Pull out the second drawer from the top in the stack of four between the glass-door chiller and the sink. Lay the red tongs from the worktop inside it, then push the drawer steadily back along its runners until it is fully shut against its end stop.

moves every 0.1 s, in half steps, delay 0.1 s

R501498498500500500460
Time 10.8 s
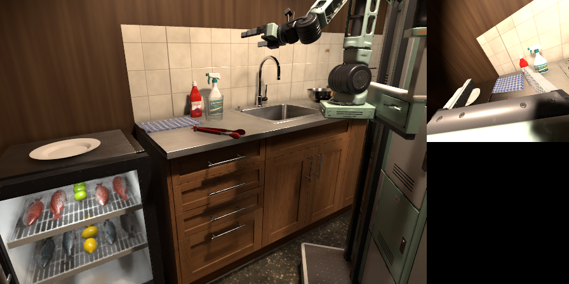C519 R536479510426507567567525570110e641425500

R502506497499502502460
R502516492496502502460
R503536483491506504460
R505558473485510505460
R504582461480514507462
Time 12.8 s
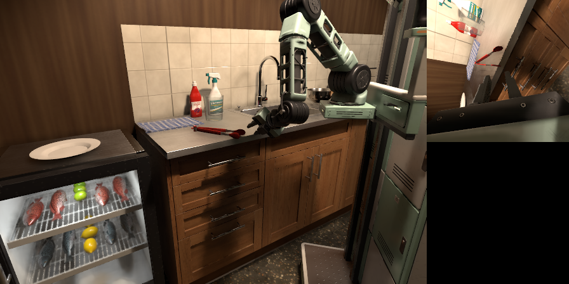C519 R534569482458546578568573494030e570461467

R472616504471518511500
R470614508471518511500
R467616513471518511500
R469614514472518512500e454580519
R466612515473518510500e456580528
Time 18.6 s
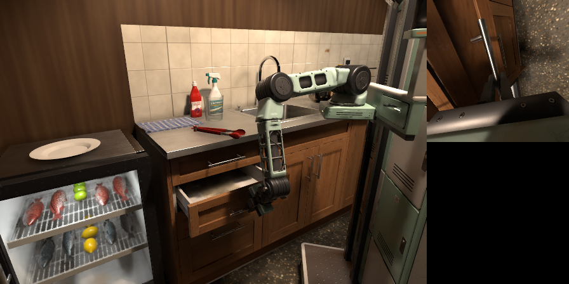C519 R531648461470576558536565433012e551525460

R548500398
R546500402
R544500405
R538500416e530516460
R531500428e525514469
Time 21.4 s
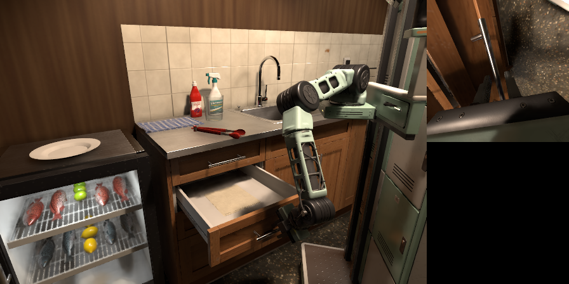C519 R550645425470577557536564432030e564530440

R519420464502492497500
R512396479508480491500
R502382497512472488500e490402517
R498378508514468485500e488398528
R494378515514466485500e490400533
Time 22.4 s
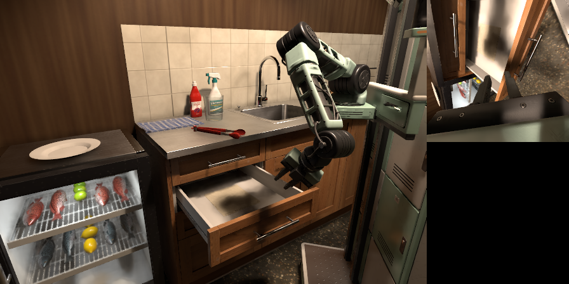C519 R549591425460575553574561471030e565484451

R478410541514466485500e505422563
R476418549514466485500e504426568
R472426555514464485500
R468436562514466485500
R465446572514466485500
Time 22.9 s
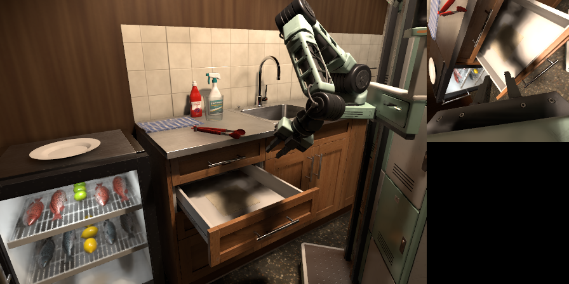C519 R542571438454575548586552502030e566465468

R461452579514466485500
R458462587514464485500
R455470592514464485500e516458588
R451478599514466485500
R448484604514466485500
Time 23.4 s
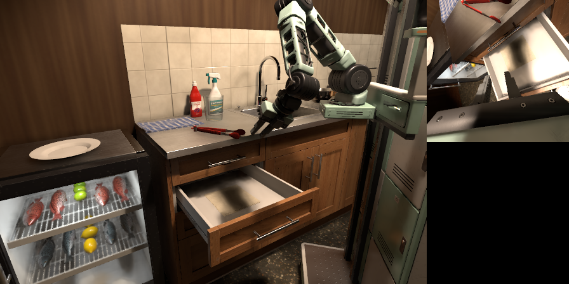C519 R531562460450576542586538533030e570453490

R447488606514466485500
R447490606514466485500
R448490604514466485500
R449490607514464485500
R448490609514464485500e527486572
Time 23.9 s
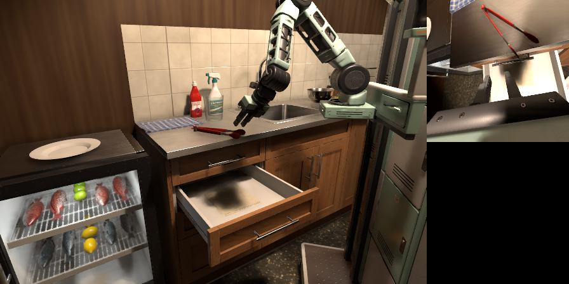C519 R518560487449578536576521561030e577446508

R449490607513466486500e523492567
R449490602513466486500e523494560
R451488599513466486500e519496551
R458490587512470488500e514500543
R465492572511476490500
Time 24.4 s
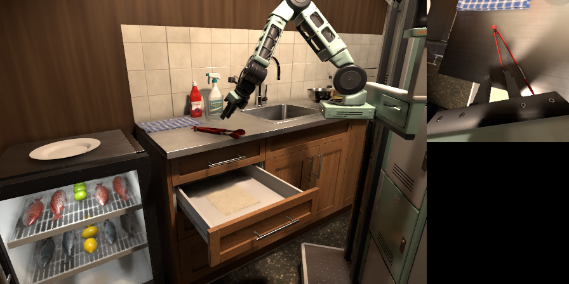C519 R506558512449581530557505582030e582445523

R476496549507484492500
R485496533505490496500
R493496517501494498500
hold
hold
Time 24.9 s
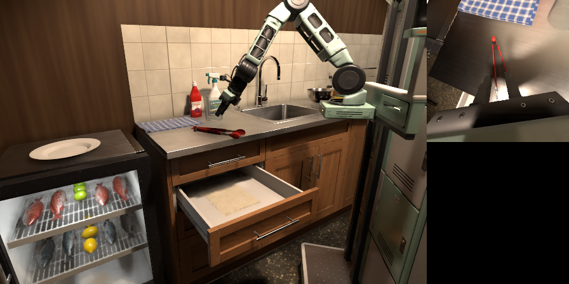C519 R502557520450582528549500587030e583445526

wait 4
R502498497
hold
hold
hold
R499508502502500501538
R494520503
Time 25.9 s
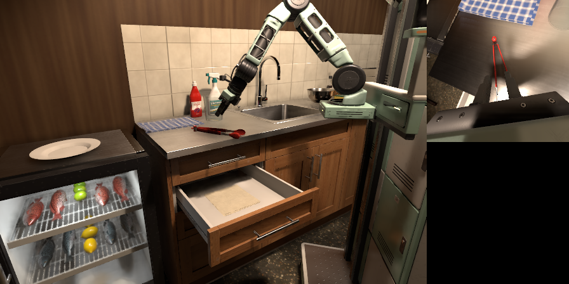C519 R501558520450582528549500587030e582446526

R487538506
R482550510
R480560514
R479560513
R480556511e461550523
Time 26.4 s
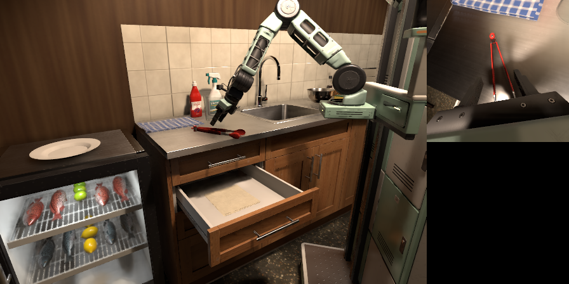C519 R497571523450582529549500587068e573455530

R482550510e468546523
R488538509
R493524505
R496508502
hold
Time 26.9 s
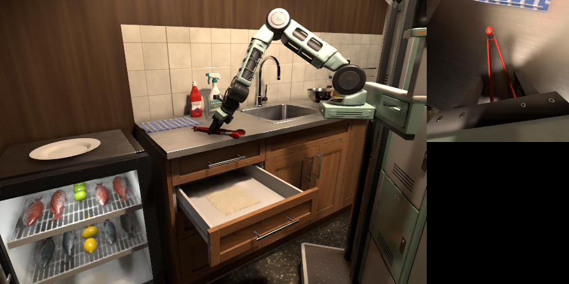C519 R493579525450582528549500587068e568463533

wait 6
R503498499500500500460
R503498499500500500460
R503498499500500500460
hold
R501496498500500500460
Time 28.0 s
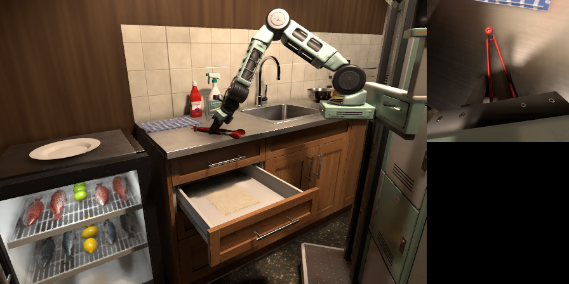C519 R493580525450582528549500587029e568463533

R501496498500500500490
R501496498500500500490
R501498498500500500490
hold
R503498499500500500490
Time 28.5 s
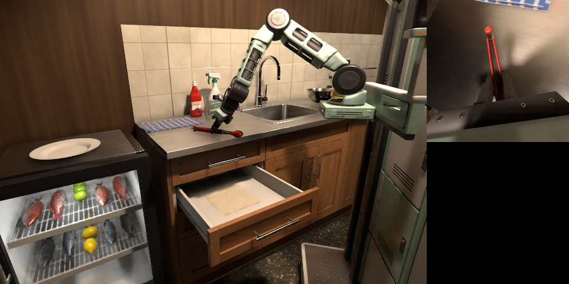C519 R493580525450582528549500587020e567463533

R503496499500500500490
R503496499500500500490
hold
R501498498
R501498498500500500494
R501498498500500500494
R501498498500500500494
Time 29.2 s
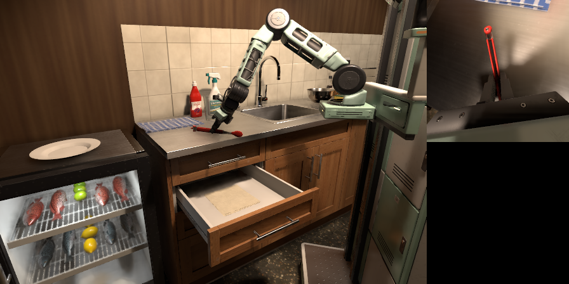C519 R493579525450582528549500587012e568463533

hold
R503492499
R503484499
R503468499
R502452497
R502440497
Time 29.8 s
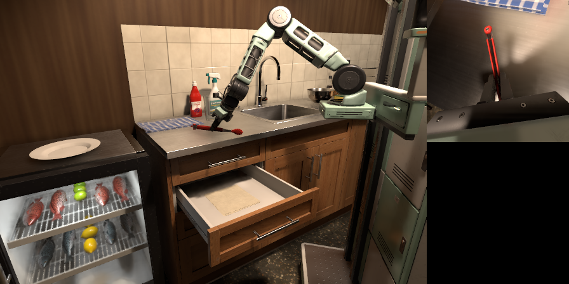C519 R493576525450582528549500587012e569461533

R501442498
R503454499
R501468498
R503482499
R501490498
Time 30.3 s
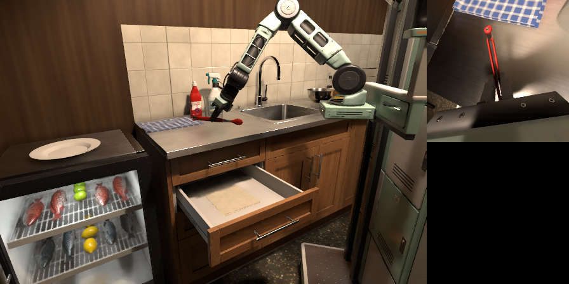C519 R493565525450582528549500587012e576453529

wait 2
R503498499
R504498498
R508498491500504500500
R515496479502510501500
R526494460502522501500e493498477
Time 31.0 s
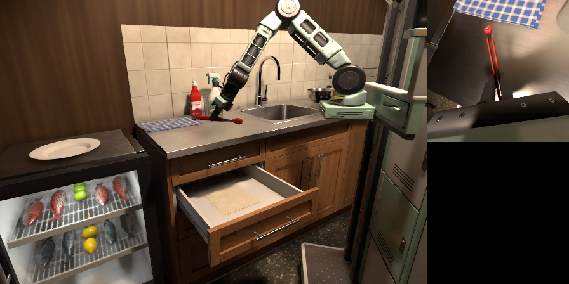C519 R494564524451582529551500586012e576452528

R534494441500530500500
R542494432500536500500
R545494427500538500500
R547492423500540500500
R546492425501540498500
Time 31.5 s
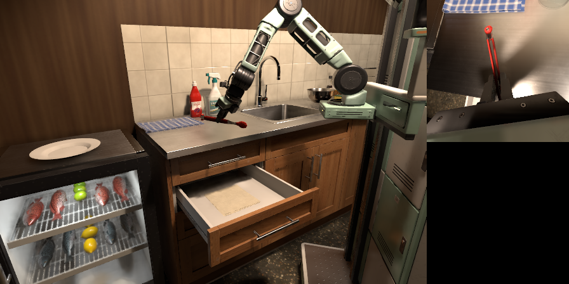C519 R502564511459582540570500571012e573452519

R545494427501540498500
R545496427500540500500
R544496429500540500500
R546498430500540500500
R544502433500540500500
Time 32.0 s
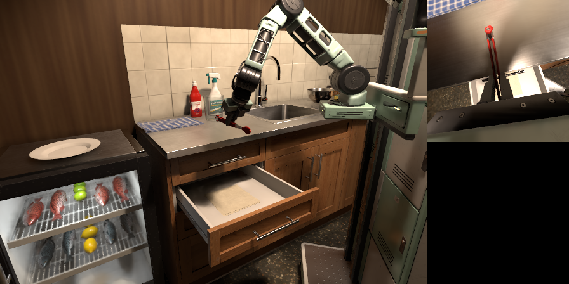C519 R514563491478582553592500539012e568455503

R542508436500538500500e476526463
R540514440498540499500
R537518445500540500500
R534524450500540500500
R532530454500538500500
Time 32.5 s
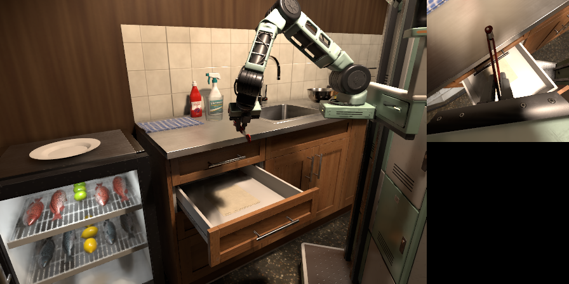C519 R524566476497582558600500506012e562462493

R527534458500540500500
R526538460500540500500
R526544464500540500500
R524550468497538501500
R520554474497538501500
